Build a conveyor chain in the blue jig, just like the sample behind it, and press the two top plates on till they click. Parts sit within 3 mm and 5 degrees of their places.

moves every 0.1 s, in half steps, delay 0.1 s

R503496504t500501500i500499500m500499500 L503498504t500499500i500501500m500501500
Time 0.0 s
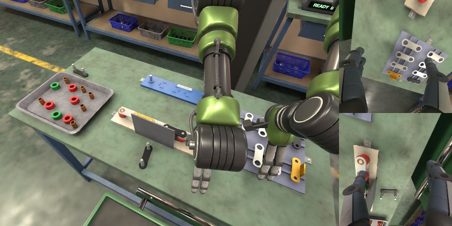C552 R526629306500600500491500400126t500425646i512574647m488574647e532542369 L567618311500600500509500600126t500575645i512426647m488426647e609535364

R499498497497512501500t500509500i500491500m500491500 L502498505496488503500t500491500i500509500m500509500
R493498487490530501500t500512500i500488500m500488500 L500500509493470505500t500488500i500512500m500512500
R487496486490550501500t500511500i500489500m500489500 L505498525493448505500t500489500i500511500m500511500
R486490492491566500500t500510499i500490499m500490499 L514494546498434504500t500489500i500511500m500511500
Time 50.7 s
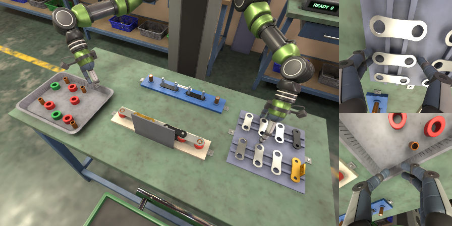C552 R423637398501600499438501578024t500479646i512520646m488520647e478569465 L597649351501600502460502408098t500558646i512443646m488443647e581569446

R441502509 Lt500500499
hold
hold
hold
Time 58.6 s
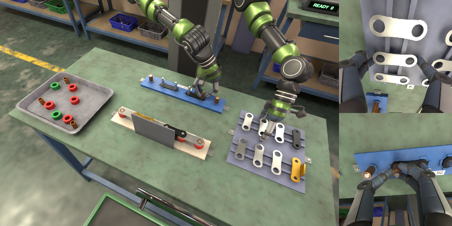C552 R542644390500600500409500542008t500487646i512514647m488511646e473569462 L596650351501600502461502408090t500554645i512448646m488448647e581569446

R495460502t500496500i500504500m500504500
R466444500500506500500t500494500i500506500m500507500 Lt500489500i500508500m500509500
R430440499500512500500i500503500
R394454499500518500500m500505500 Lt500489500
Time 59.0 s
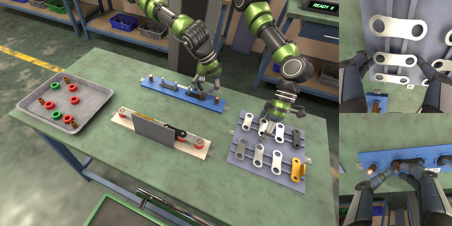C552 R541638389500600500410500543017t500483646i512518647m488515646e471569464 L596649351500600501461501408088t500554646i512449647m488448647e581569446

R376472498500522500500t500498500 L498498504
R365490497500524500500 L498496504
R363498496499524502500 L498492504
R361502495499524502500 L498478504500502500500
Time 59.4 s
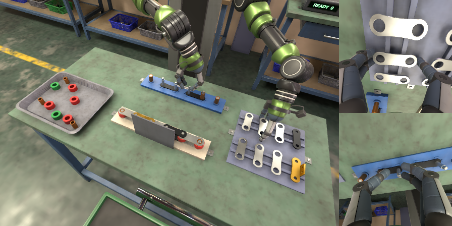C552 R521632388501600500415500553023t500479646i512520647m488520646e467568474 L596649351500600502461502408087t500553645i512450647m488448647e581569446

R361502495499524502500 L493464508500508500500
R360502497501524503500 L479454518500524500500
R360502497499524502500 L463450530500542500500
R360502497499524502500 L449454539500554500500
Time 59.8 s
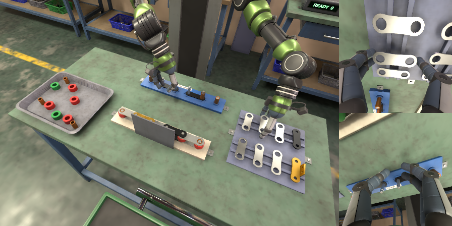C552 R497632387501600500424500565024t500479646i512520647m488520646e470567483 L595645352501600502456502410087t500553645i512450647m488448647e580569448

R360504497499524502500 L441462545500560500500
R361504495501524503500 L438472548500562500500
R361504495501524503500 L435478549499562502500
R361504495501524503500 L434482551501562503500
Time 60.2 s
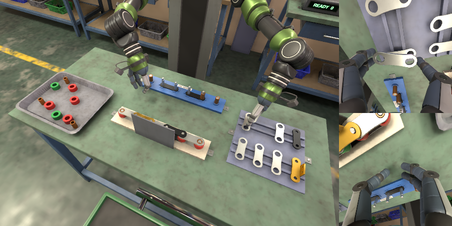C552 R474633386501600500434501575024t500479646i512520647m488520646e477567484 L585638359502600501429502430087t500553645i512450647m488448647e579569454

R360502494499526502500 L434484551502562501500
R360502494499526502500 L434486551502562501500
R360502494501526503500 L434486551500562500500
R360502494501524503500 L433486552499562502500
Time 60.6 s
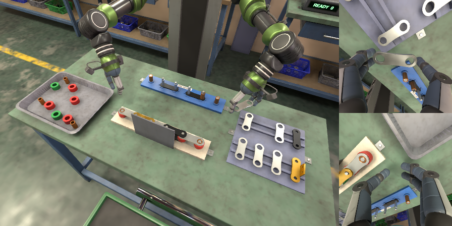C552 R450633385501600500446501584024t500479646i512520647m488520646e481568475 L574635367502600501408502461087t500553645i512450647m488448647e580568459

R360502494501524503500 L433486552501562503500
R360502494499524502500 L436486551502562501500
R361502495502524501500 L436488551502560501500
R363502496502524501500 L436488551502560501500
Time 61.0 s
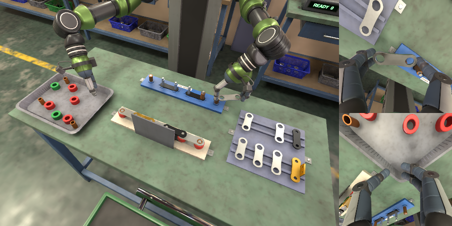C552 R426634383500600500459501591024t500479646i512520647m488520646e475569464 L562633376502600500400502497087t500553645i512450647m488448647e583567462

R363500496501524503500 L437488550502558501500
R363500496499524502500 L447488544500552500500
R363500496499524502500 L458490536499542502500
R363500496499524502500 L474492522501526503500
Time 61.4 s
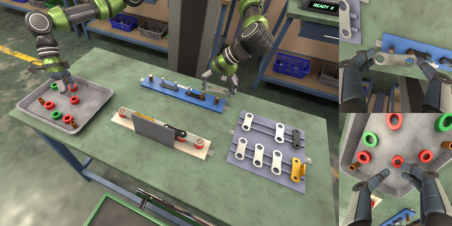C552 R402635382500600500472500596024t500479646i512520647m488520646e463569454 L551631384502600499405502532087t500553645i512450647m488448647e587567462

R368500496501524503500
R384498496501522503500
R408498498500518500500
R443498501 L502500501500500500500
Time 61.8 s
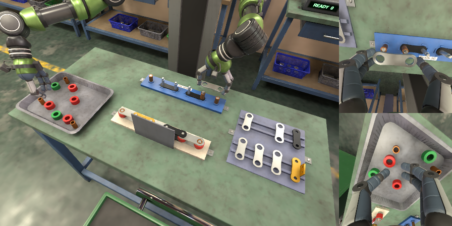C552 R379635381500600500486500599024t500479646i512520647m488520646e448564445 L548630386501600500409501542087t500553645i512450647m488448647e588567462

hold
hold
hold
hold
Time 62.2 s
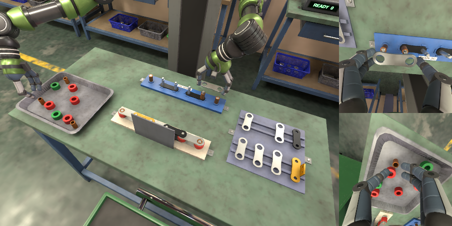C552 R371635381501600500491500600024t500479646i512520647m488520646e442562443 L547630386501600500409501542087t500553645i512450647m488448647e588567462

hold
hold
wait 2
R504496500
hold
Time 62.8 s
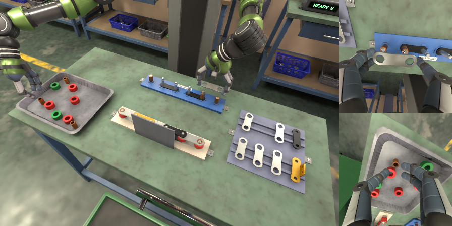C552 R371635381500600500491500600024t500479646i512520647m488520646e442562443 L547630386501600500409501542087t500553645i512450647m488448647e588567462

hold
R502498501
hold
R502508501 L504512502
R503526499501502503500 L505538498
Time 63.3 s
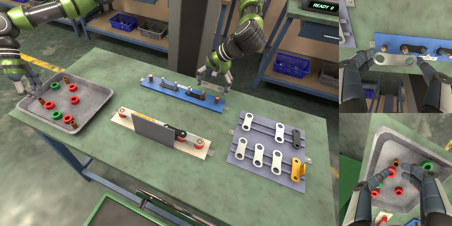C552 R372635380500600500491500600024t500479646i512520647m488520646e442562443 L548630386501600500409501542087t500553645i512450647m488448647e588567462

R503542499 L505554498
R503550499 L504552497
R502548501 L503536499
R504540502 L502522501
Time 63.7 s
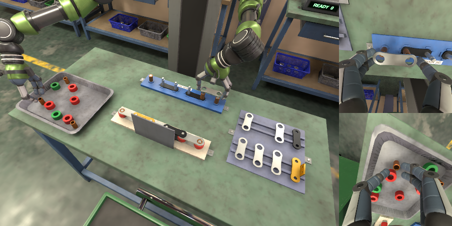C552 R372641380500600500491500600024t500479646i512520647m488520646e441562442 L548638386501600500409501542087t500553645i512450647m488448647e587568460

R502524501 L504516502
R502510501 L504512502
L504514502
L502518501
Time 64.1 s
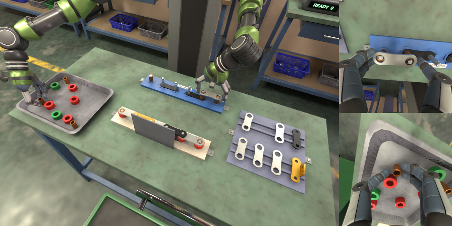C552 R372647380499600500491500600024t500479646i512520647m488520646e439561441 L548641386501600500409501542087t500553645i512450647m488448647e587568460

L502522501
L502524501
L502520501
L501514503
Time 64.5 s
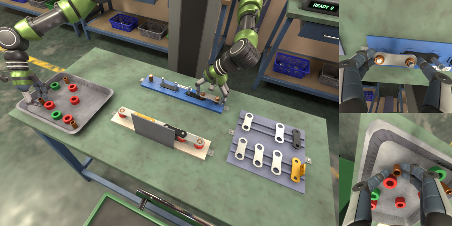C552 R372647380499600500491500600024t500479646i512520647m488520646e439561441 L548645386501600500409501542087t500553645i512450647m488448647e587568459

L501508503
hold
hold
hold
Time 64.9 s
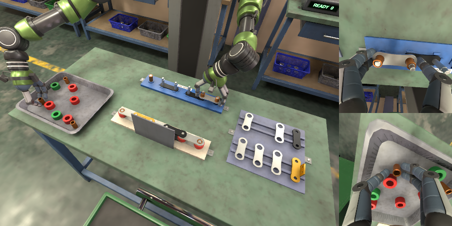C552 R372647380499600500491500600024t500479646i512520647m488520646e439561441 L548647386501600500409501542087t500553645i512450647m488448647e586568459

hold
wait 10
Rt500505500i500496500m500497500 Lt500492501i500505500m500507500
Ri500495500m500496500 Lt500497500i500502500m500502500
Rt500505500i500495500m500496500 L504500502t500501500i500499500m500499500
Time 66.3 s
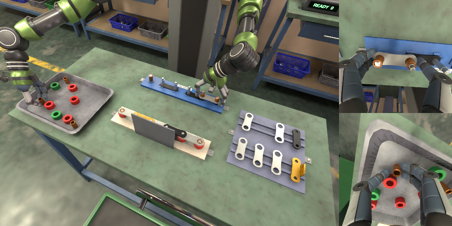C552 R372647380499600500491500600020t500481646i512519647m488519646e439561441 L548647386500600500409500542087t500553645i512449647m488448647e586568459

Rt500505500i500495500m500496500 L504496502t500502500i500498500m500498500
Rt500505500i500495500m500496500 L504482502t500503500i500497500m500497500
Rt500505500i500495500m500496500 L504466500498498499500t500504500i500496500m500496500
Rt500500499i500499500m500496501 L513450493498484499500i500496500m500498500
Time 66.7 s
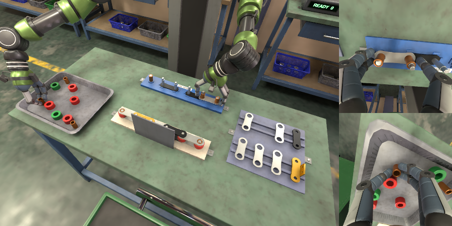C552 R372647380499600500491500600011t500486646i512514647m488514646e439561441 L548645386501600500409501542092t500556645i512447647m488445647e587568459

Rt500502499i500498499m500501500 L526442482500468500500m500499500
Rt500505498i500496498m500498499 L539452471500450500500i500498500
R504496502t500510497i500493498m500496498 L548466462500440500500
R508478502t500511496i500491497m500493497 L555484457500432500500
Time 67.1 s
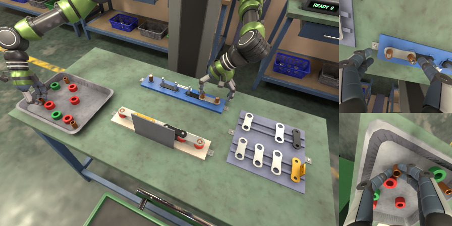C552 R372647380499600500491500600009t500487645i512513647m488514647e439561441 L552637382501600500403501523098t500558645i512444647m488444647e586567462

R521458503500496500500m500492497 L557494454500430500500
R552444505500490500500t500507497i500492497m500493497 L560502453500428500500
R584442509500482500500t500506498i500494498m500495498 L559506455498430499500
R611452513500478500500 L559510455498430499500
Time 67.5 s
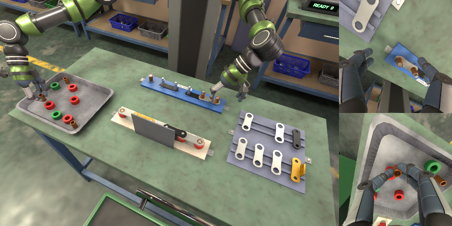C552 R377640380499600500488500599007t500488645i512513647m488513646e444563443 L562636374501600501402501482098t500558645i512443647m488444647e583567463

R628466512500474500500t500507497i500493497m500494498 L559512455499430497500
R634480514500474500500t500508497i500492497m500493498 L559512455498428499500
R634488514499474497500t500509496m500493497 L557512454498428499500
R634492514499474497500i500492497 L556512455498430499500
